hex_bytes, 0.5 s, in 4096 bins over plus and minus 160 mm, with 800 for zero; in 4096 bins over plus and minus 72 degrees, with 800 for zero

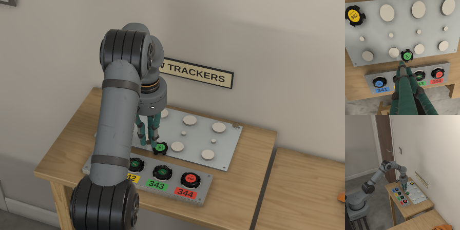R -53 1049 1010, 1 100 2, 96 -2 28, 18. Base. Camera 1104, 1 69 73, 100 -1 0

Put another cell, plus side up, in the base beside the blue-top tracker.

6245AD88C800800800EE3800800800
